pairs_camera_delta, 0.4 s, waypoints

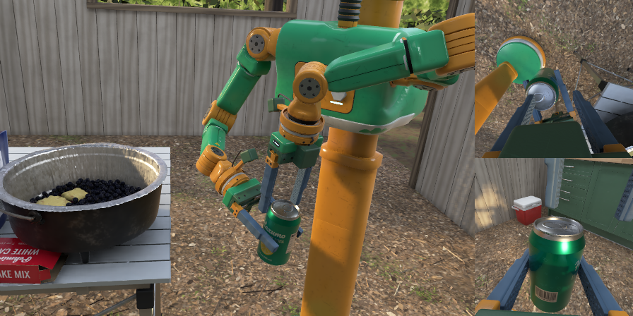R 90 152 810, 64 64 -43, -70 25 -66, 64. L 77 77 757, -16 84 53, -86 15 -49, 60. Camera 508, 5 -93 -37

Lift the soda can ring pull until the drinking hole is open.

R: position x=+0 y=+0 z=+0 grip=-9 | L: position x=+4 y=-2 z=+3 rotation rx=-2.5 ry=+14.6 rz=+8.9 grip=-7
